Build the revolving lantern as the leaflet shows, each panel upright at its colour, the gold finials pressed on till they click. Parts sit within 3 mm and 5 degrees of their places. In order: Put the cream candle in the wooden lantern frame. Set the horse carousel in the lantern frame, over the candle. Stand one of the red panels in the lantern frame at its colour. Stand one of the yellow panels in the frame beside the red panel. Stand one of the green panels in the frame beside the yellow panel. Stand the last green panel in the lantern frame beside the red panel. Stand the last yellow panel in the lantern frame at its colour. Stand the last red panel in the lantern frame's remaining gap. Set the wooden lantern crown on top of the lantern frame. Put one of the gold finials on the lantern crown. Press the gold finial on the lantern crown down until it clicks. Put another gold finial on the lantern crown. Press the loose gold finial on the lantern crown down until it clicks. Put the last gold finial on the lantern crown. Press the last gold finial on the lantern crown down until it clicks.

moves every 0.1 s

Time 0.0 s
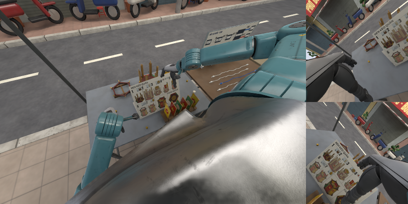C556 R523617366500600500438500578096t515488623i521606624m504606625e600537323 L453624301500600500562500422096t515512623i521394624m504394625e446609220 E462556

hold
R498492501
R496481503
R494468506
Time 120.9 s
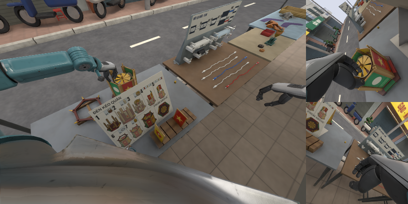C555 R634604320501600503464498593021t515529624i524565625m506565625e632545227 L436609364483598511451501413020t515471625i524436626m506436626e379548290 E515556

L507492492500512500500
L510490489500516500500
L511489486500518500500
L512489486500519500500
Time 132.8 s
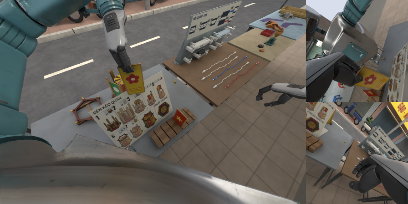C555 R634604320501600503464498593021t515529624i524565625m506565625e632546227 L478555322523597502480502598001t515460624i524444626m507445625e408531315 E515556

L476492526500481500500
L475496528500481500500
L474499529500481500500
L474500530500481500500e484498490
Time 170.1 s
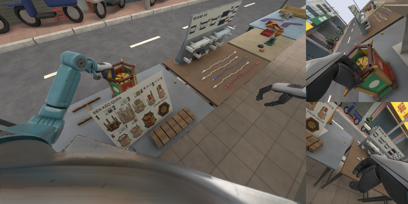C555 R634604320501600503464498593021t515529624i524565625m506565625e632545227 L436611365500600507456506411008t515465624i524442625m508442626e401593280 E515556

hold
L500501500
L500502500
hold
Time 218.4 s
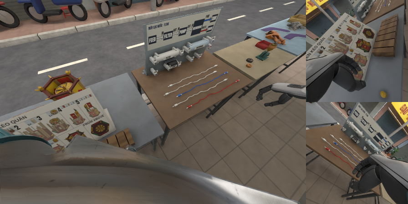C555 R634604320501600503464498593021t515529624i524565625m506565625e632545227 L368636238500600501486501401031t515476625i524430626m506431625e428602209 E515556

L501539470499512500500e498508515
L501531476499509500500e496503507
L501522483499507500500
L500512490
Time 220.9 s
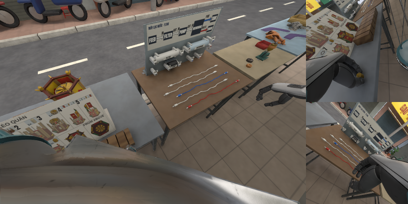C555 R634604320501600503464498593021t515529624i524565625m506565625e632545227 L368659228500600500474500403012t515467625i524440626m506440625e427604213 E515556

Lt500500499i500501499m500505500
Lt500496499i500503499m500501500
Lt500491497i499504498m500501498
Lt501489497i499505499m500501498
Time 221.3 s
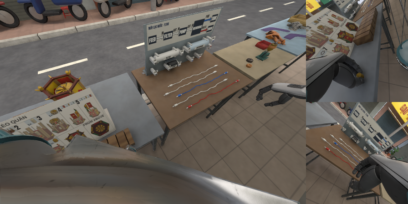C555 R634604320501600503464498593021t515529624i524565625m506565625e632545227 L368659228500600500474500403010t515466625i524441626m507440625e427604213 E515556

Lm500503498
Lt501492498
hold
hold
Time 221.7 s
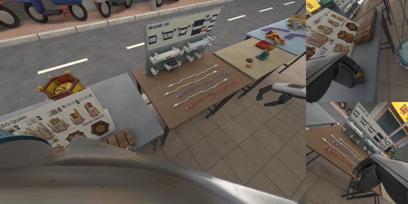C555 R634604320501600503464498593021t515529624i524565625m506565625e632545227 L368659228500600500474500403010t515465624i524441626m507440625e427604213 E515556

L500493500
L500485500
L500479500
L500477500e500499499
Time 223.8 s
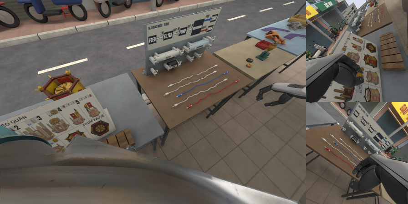C555 R634604320501600503464498593021t515529624i524565625m506565625e632545227 L370609261503600499464500407009t515465625i524441626m506441625e408586200 E515556

L502459535501504499500
L502460535500503499500
L502462536500503499500
L502467540501503499500
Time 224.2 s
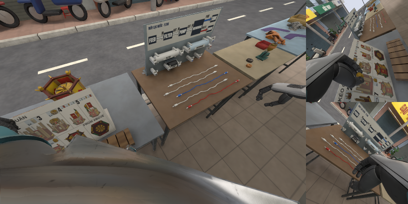C555 R634604320501600503464498593021t515529624i524565625m506565625e632545227 L371591276504600499459501409009t515465625i524441625m506441625e392580208 E515556

L502474544501504499500
L503487549501504499500
L504499551500504499500
L503510551500503500500
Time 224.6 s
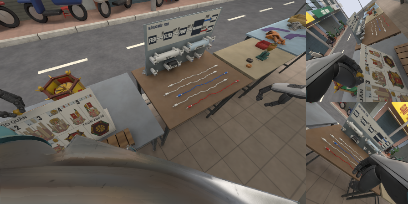C555 R634604320501600503464498593021t515529624i524565625m506565625e632545227 L373585297506600499453501412009t515465625i524441625m506441625e380574222 E515556

L503517550501503500500
L503522548501503499500
L503524547501503499500e493500534
L503524548501503500500
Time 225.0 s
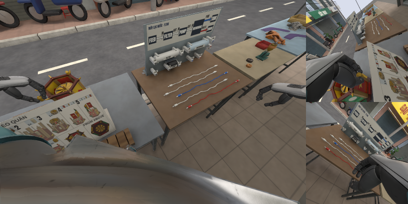C555 R634604320501600503464498593021t515529624i524565625m506565625e632545227 L374593318507600498449502414009t515465625i524441625m506441625e375573237 E515556

L503524548501503500500
L503525547501503500500
L503524546501503500500
L502519537501503500500
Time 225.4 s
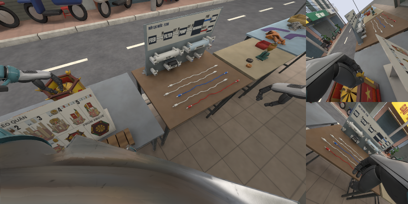C555 R634604320502600503464498593021t515529624i524565625m506565625e632545227 L376603338507600498445502416009t515465625i524441625m506441625e372569253 E515556

L501514526
L500508514
hold
hold
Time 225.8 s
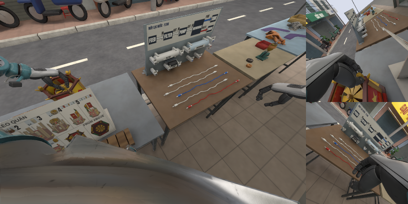C555 R634604320501600503464498593021t515529624i524565625m506565625e632545227 L376607345507600498444503417009t515465625i524441625m506441625e372566259 E515556

hold
hold
hold
hold
L501502500500500502500
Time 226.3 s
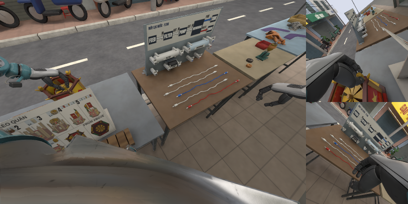C555 R634604320501600503464498593021t515529624i524565625m506565625e632546227 L376607345507600498444503417009t515465625i524441625m506441625e372567259 E515556

L502503500501500504500
L502504500501500505500
L501504500501500504500
L500506500
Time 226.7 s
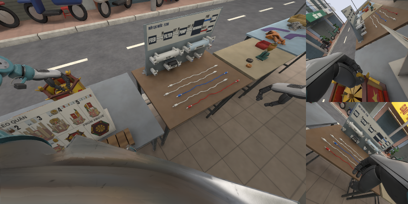C555 R634604320501600503464498593021t515529624i524565625m506565625e632546227 L376609345501600500444500417009t515465625i524441625m506441625e372567258 E515556

L500507500500500501500
L500509500
L500509500
Lt501490497i498506498m500503499
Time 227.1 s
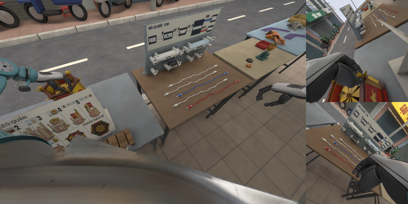C555 R634604320501600503464498593021t515529624i524565625m506565625e632546227 L376612345500600500444500417009t515465625i524442625m506441625e372568258 E515556

Lt501492498i499505499m500502500
Lm500502499
L500501500
Lt501490497i498506498m500503499
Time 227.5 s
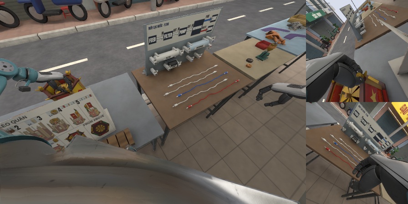C555 R634604320501600503464498593021t515529624i524565625m506565625e632545227 L376612345500600500444500417009t515465625i524442626m506441625e373568258 E515556

hold
Lt501489497
Lt502489496m500504498
Lt501492497i499505498m500503498
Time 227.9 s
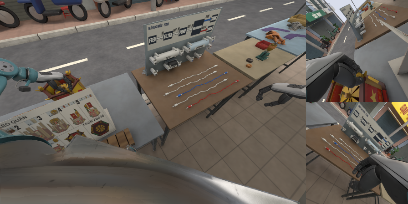C555 R634604320501600503464498593021t515529624i524565625m506565625e632546227 L376612345500600500444500417009t515465624i523441626m506441625e372568258 E515556

Lt500497499i500502499m500501499
L500500500t500501500i500499500m500499500
L500499500t500501500m500498500
L500498500t500502500i500498500m500498500
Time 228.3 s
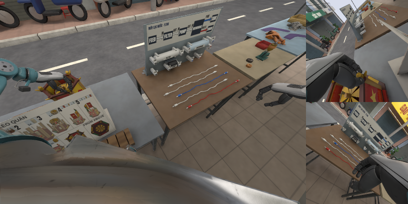C555 R634604320501600503464498593021t515529624i524565625m506565625e632545227 L376612345500600500444500417012t515467625i524440626m506440625e373568258 E515556

L500495500t500502500i500498500m500497500
L500492500t500504500i500496500m500496501
L500491500
L500491500501501500500t500502500i500498500m500499500e498495499
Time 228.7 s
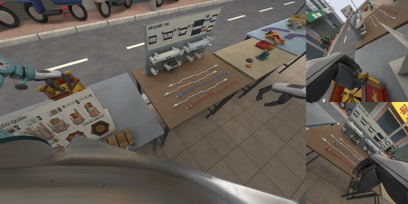C555 R634604320501600503464498593021t515529624i524565625m506565625e632546227 L376609345500600500444500417020t515471625i524436626m506436625e372568258 E515556

hold
L500498500t500499500m500501500
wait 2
Lt500494500i500506500m500505500
hold
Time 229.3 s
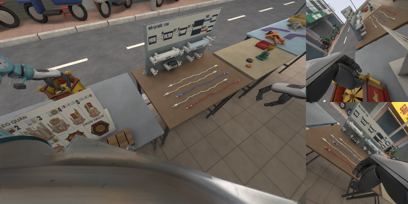C555 R634604320501600503464498593021t515529624i524565625m506565625e632546227 L376608345500600500443500418017t515469625i524437626m506437625e372567257 E515556

Li500507500m500505500
Lt500499500i500502500m500501500
Lt501488496i499507497m500506497
Lt500498500i500502500m500502500
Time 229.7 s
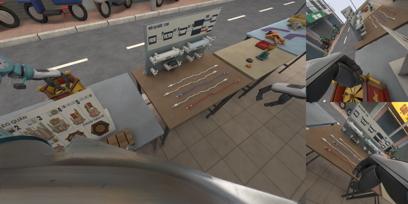C555 R634604320501600503464498593021t515529624i524565625m506565625e632546227 L376608345500600500443500418005t515463624i524444625m506442625e372567257 E515556

Lt501491497i499506498m500504498
Lt502483493i498509497m499508497
Lt503477490i497512495m499511495
Lt501488495i499507498m500506498
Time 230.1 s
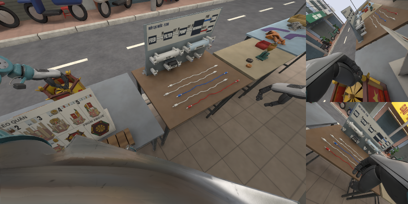C555 R634604320501600503464498593021t515529624i524565625m506565625e632546227 L376608345500600500443500418000t515454621i523448624m506448623e372567257 E515556

L500502500t501496499i500503499m500501500
L500505500t500509503i501497501m501496502
L500508500t500508503
L500511500t500508503
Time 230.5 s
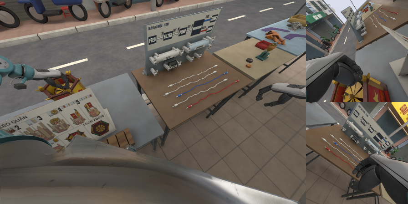C555 R634604320501600503464497593021t515529624i524565625m506565625e632546228 L376608346500600501443501418000t515456622i524445625m506446624e372567258 E515556

L499513499t500508503
L499516498t500509503
L499518498t500510503
L499519498t500511503
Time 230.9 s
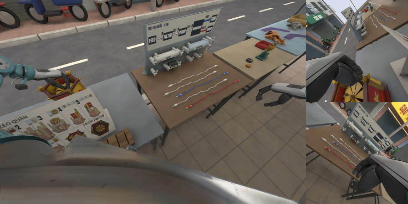C555 R634605320501600503464497593021t515529624i524565625m506565625e631546228 L376608347500600502443502418000t515457623i524445626m507445625e371567258 E515556

L498520498t500512503
L498520498t500513504
L498518498t500513504
L498513498t500514504
L498509498t500515504
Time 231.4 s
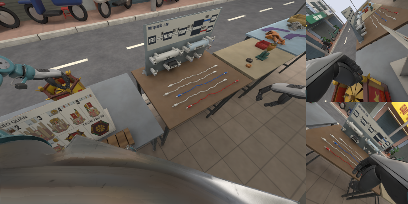C555 R634605320501600503464497593021t515529624i524565625m506565625e631546228 L376608346500600502443501418000t515458623i524445626m507445625e371567258 E515556

L498505497
L498503497t500516504
Lt500510502
Lt500495499
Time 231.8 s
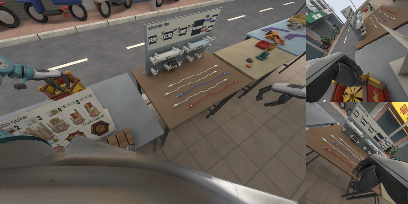C555 R634604320501600503464498593021t515529624i524565625m506565625e632546227 L376608345500600501443501418014t515473627i524445626m507444625e372567258 E515556

Lt500490497
hold
Lt500495498
R500500500 L500500500t500500499i500498500m499500500
Lt500506500i500492500m499493500
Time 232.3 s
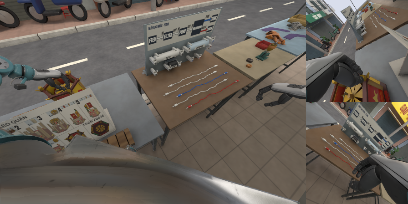C555 R634604320501600503464498593021t515529624i524565625m506565625e632546227 L376608345500600500443501418004t515463624i524444626m507444625e372567257 E515556

Lt500507500m499491500
Lm500493500
L500501500
L500504500m501500500
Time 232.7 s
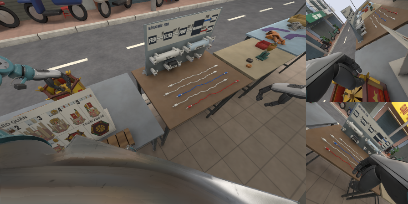C555 R634604320501600503464498593021t515529624i524565625m506565625e632546227 L376609345500600500443500418018t515469624i524437626m506436625e372567257 E515556

L500506500
L500508500
L500509500
L500506500
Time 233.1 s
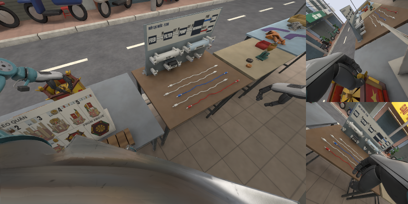C555 R634604320501600503464498593021t515529624i524565625m506565625e632546227 L376612345500600500443500418018t515470624i524437626m507436625e372568257 E515556

L500502500
hold
hold
Lt500496500i500505500m500504500
Li500506500m500505500
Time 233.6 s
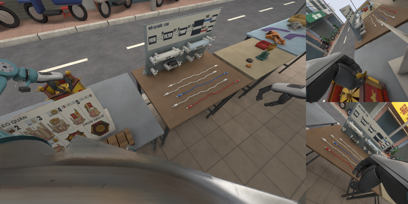C555 R634604320501600503464498593021t515529624i524565625m506565625e632546227 L376612345500600500443500418015t515468624i524439626m507438625e372568257 E515556

Lt500496500i500506500
Lt500501500i500504500m499500500
Lt500498499i500502499m500501499
Lt500497499
Li499501499
L499499500499500500500
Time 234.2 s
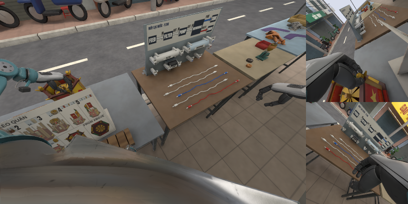C555 R634604320501600503464498593021t515529624i524565625m506565625e632546227 L376612345500600500443500418012t515467624i524441626m507439625e373568257 E515556

L500498500
L500497500t500498500
L500496500
L500495500
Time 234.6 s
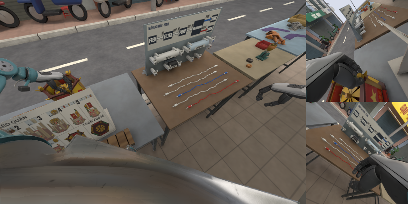C555 R634604320501600503464498593021t515529624i524565625m506565625e632546227 L376612345500600499443500418013t515467625i524440626m507439625e372568258 E515556

L500496500
hold
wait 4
L500498500t500498499i500501499m500501500
Lt500499500i500501500m500501500
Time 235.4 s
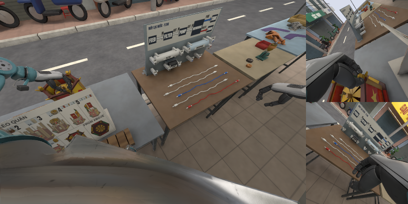C555 R634604320501600503464498593021t515529624i524565625m506565625e632546227 L376611345500600500443500418013t515467625i524440626m507439625e372568258 E515556

L500498500t500501500i500499500m500499500
L500497500t500502500i500498500m500498500
L500491500t500503500i500497500m500497500
L500484500t500503500i500496500m500497500
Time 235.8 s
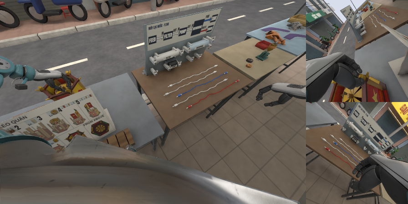C555 R634604320501600503464498593021t515529624i524565625m506565625e632546227 L376609345500600500443500418016t515469625i524438626m507437625e372567258 E515556

L500482500m500499500
L500483499
L500490500
L500497500
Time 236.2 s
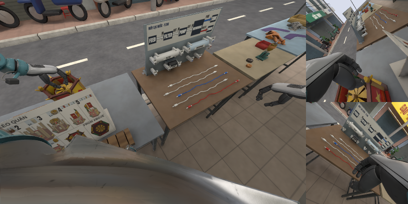C555 R634604320501600503464498593021t515529624i524565625m506565625e632546228 L376602345500600500443500418020t515471625i524436626m507436625e371565258 E515556

Lt500499500i500501500
hold
hold
L508494497t500505500i500495500m500495500
L517488495t500511500i500489500m500489500
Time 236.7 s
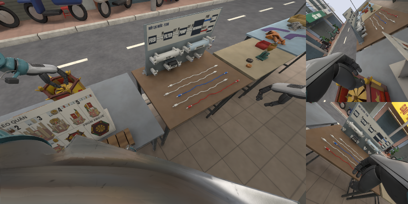C555 R634604320501600503464498593021t515529624i524565625m506565625e632546227 L378600344500600500443500418023t515472625i524434626m507434625e371565258 E515556

L525482492t500516500i500484500m500484500
L531477489t500517500i500484500m500484500
L534476488
L533477489500500500500
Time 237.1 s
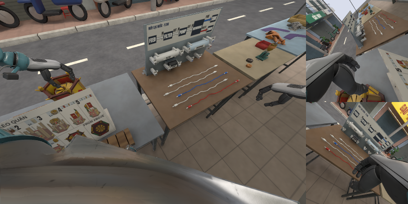C555 R634604320501600503464498593021t515529624i524565625m506565625e632546228 L392591340500600500444500417058t515490625i524417626m507417625e371566255 E515556

L526481492e498495499
L518487494
L510494497
L503498499
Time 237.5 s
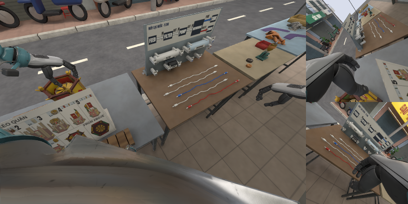C555 R634604320501600503464498593021t515529624i524565625m506565625e632546228 L398586338500600500444500417060t515491625i524416626m507416625e371565255 E515556

hold
hold
hold
hold
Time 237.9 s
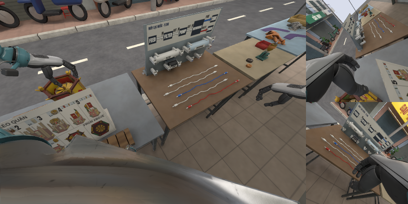C555 R634604320501600503464498593021t515529624i524565625m506565625e632546228 L398586338500600500443500418060t515491625i524416626m507416625e371565255 E515556

hold
hold
hold
hold
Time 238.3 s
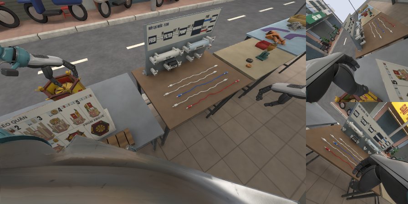C555 R634604320501600503464498593021t515529624i524565625m506565625e632546228 L398586338500600500443500418060t515491625i524416626m507416625e371565255 E515556

done
